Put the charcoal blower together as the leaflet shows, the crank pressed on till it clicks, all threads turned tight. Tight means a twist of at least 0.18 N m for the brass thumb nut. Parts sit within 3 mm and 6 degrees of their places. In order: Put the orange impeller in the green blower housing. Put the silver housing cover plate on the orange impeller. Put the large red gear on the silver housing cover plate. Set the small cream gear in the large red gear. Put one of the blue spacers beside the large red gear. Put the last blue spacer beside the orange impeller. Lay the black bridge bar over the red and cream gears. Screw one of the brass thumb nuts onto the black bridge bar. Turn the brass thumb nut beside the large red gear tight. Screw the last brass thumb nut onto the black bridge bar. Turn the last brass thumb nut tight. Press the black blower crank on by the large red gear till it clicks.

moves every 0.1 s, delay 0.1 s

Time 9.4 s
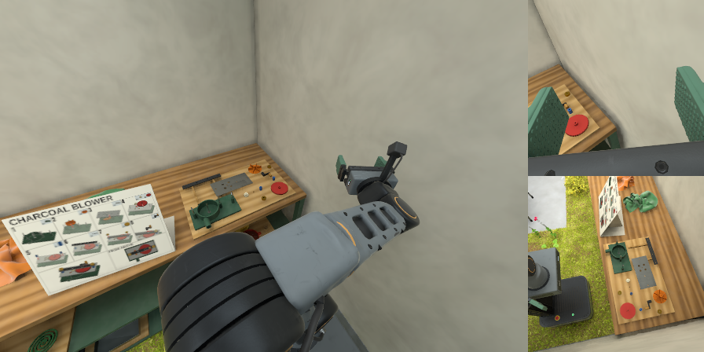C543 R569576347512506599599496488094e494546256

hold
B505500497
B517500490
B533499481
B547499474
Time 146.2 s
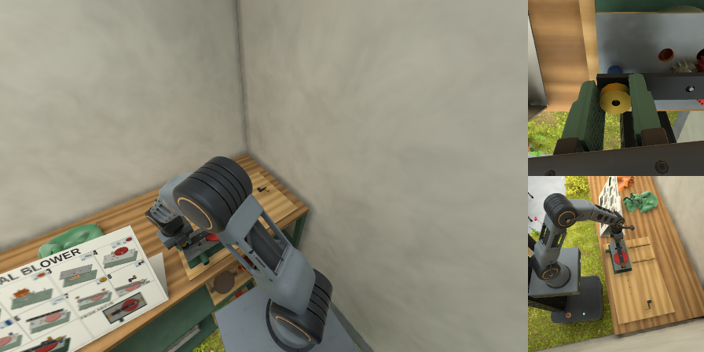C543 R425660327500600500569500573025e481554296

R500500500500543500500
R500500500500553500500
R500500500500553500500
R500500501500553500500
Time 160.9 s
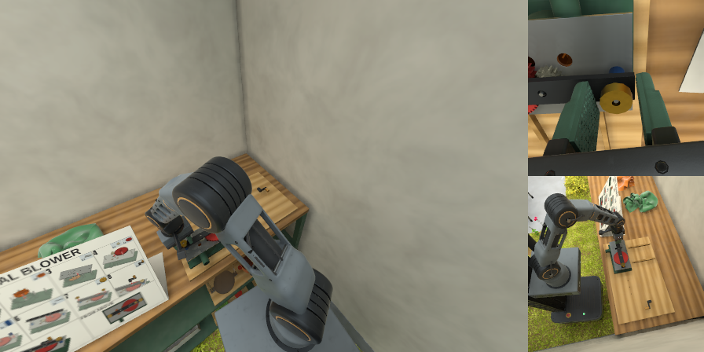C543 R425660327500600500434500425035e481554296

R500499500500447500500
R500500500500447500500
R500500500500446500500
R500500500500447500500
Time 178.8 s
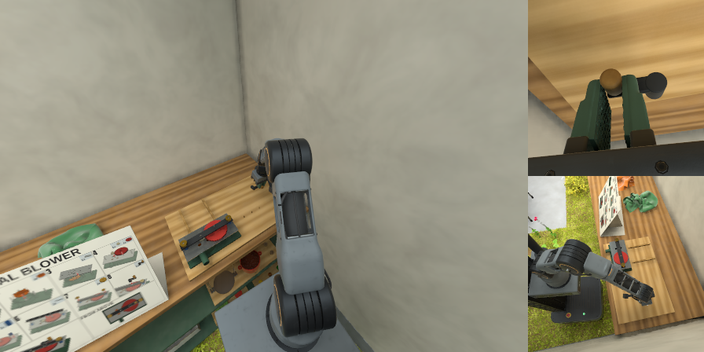C543 R494659404485598514419496442014e513561328

R468486455476499482500
R467487454476500482500
R466489453475500481500
R465491453475499482500
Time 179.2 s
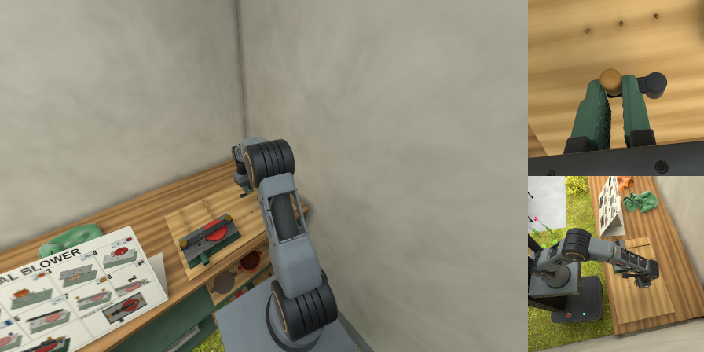C543 R481652385511597481418498442014e502562326

R464493454475499482500
R464494454475499482500
R465496455476499483500
R468498458478499484500
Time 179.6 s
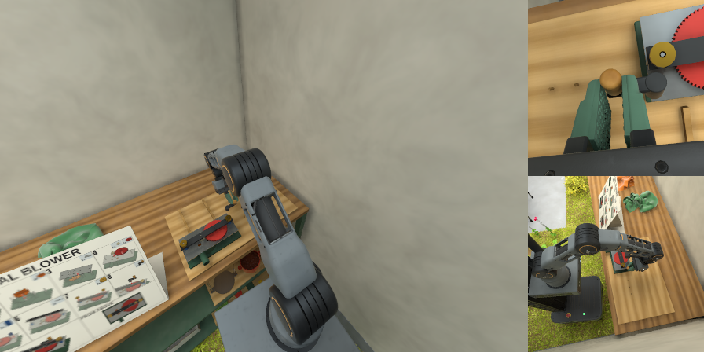C543 R467648366536579450419500441014e489570327

R476501468484500488500
R484505479489500493500
R492504489
hold
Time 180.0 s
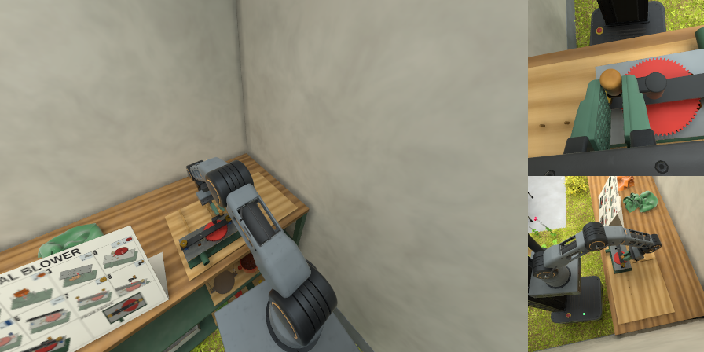C543 R457648353549557435420501440014e479580327

hold
R500500500
hold
R500502500499500499500
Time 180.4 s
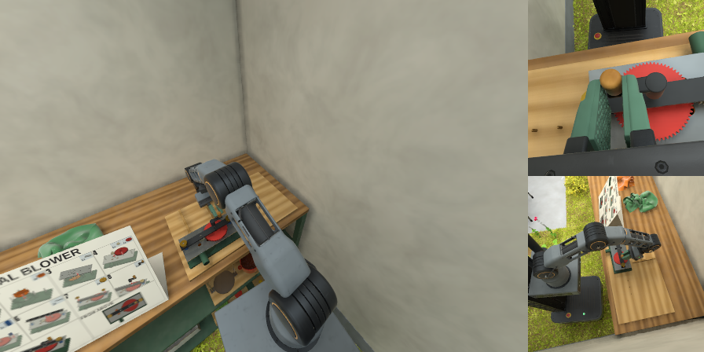C543 R456649352549556434420500440014e478580327

R500504501498499498500
R499505501498499499500
R499505501498499499500
R500504501
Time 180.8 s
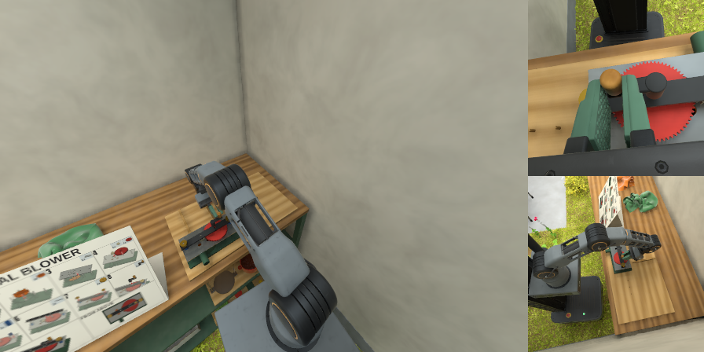C543 R456650352551554433420500440014e478583328

R500505500
R501505500
R500505500
R500503500
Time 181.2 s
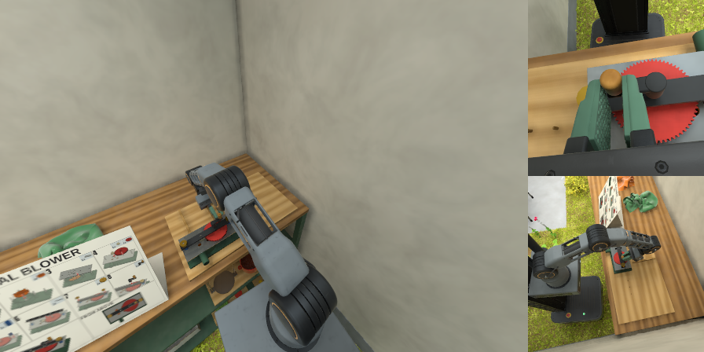C543 R456652352552553433421500439014e477585328

hold
hold
hold
R500501500
R500503500
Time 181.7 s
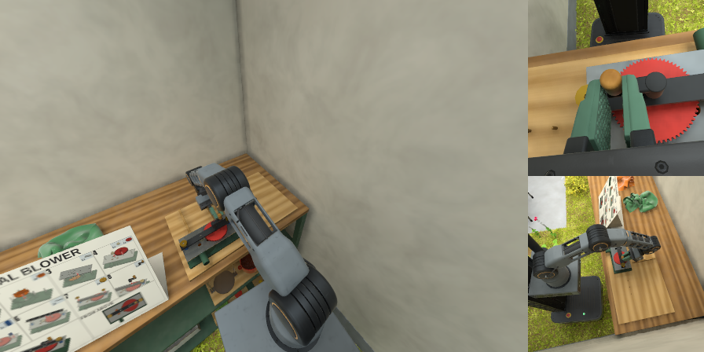C543 R456653352552553433421500439014e477585328

R500505500
R500505500
R500505500
R499507500
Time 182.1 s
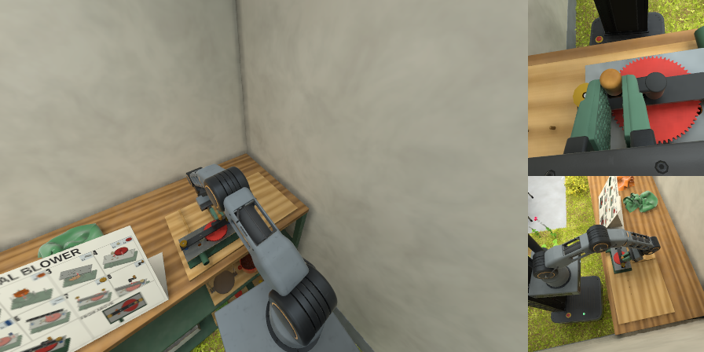C543 R456654352552553433421500439014e476586329

R499508500
R499510500
R499512499
R499513499
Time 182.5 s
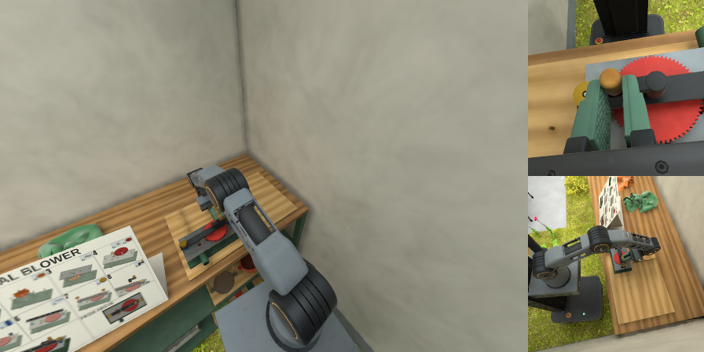C543 R455655353552552432421499439015e476587330

R499500500501500500500
hold
hold
hold
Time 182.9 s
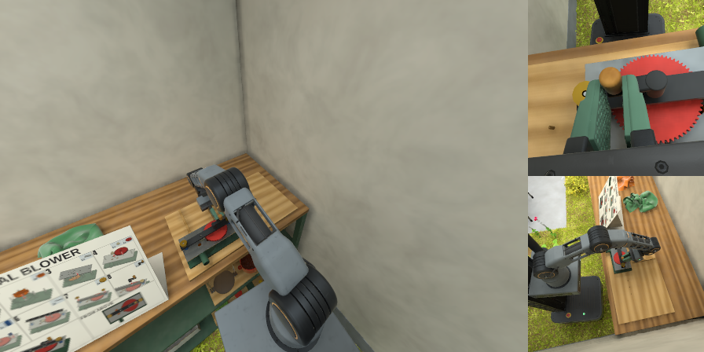C543 R456655352552552432421500439015e476587329

R499500500
hold
R499500499501500501500
R499498499
R499497499
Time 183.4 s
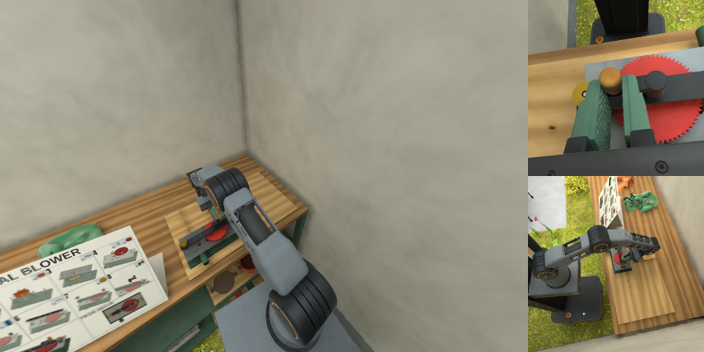C543 R456655352552553433421500439014e476586329

R500500500
hold
hold
hold
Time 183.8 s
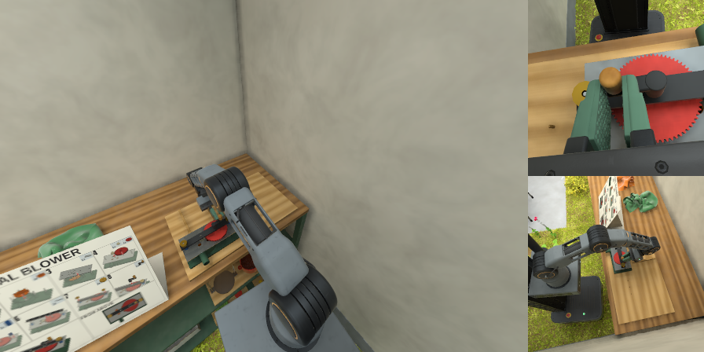C543 R456655352551554433421500439014e477586329

hold
hold
R499500499500500500511
hold
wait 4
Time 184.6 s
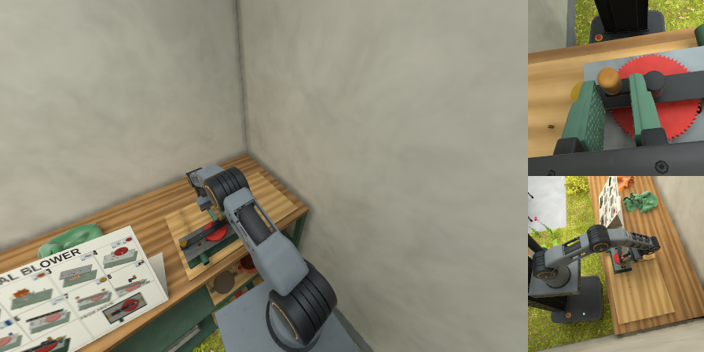C543 R456655352552554433421500439025e477586329

hold
hold
R500488500
R501476500501500501525
R501470500506500504500
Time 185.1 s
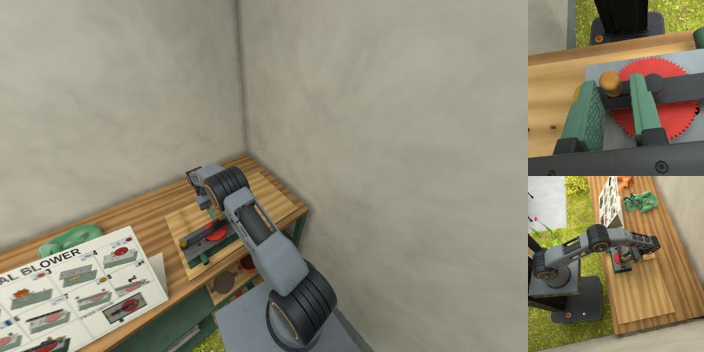C543 R456652352551554433421500439025e477585328

R501471499510500508500
R502471498513500510500
R505471495513500510500
R509472490513500510500
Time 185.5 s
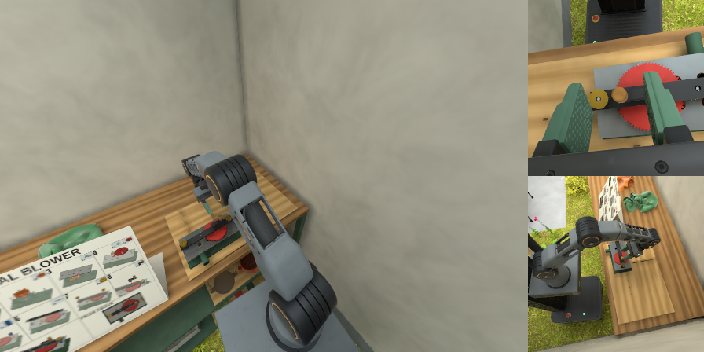C543 R456640351544569442421500439050e482571322

R513475485512500510500
R514485483509500507500
R513497485505500503500
R507502492501500501500
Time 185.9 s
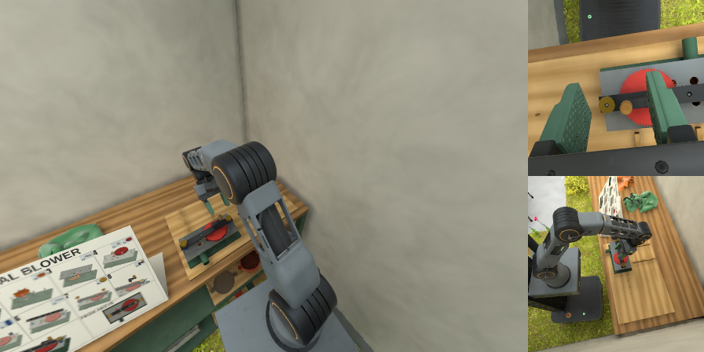C543 R461631345535581454421500439050e492555310

R503501497
hold
hold
hold
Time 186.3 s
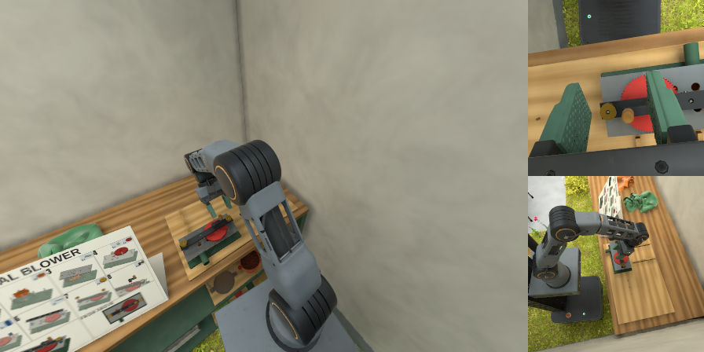C543 R463632344535582454421500439050e494553308

hold
hold
hold
hold
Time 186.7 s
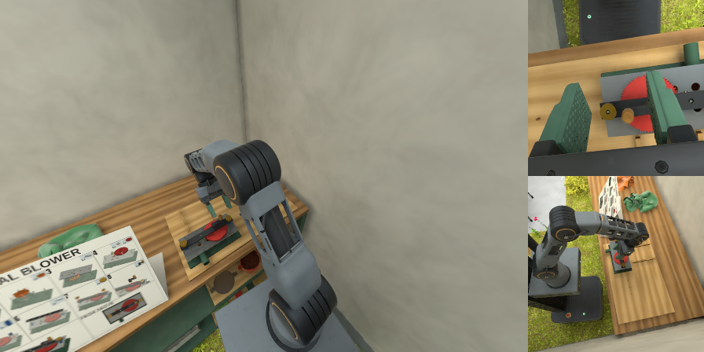C543 R463632344535582454421500439050e494553308

hold
hold
hold
hold
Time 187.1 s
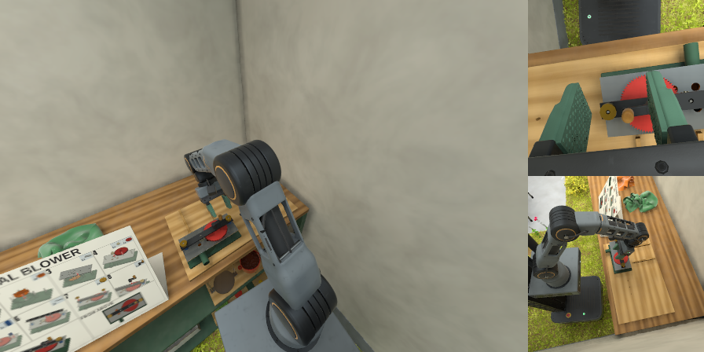C543 R463632344535582454421500439050e494553308

done
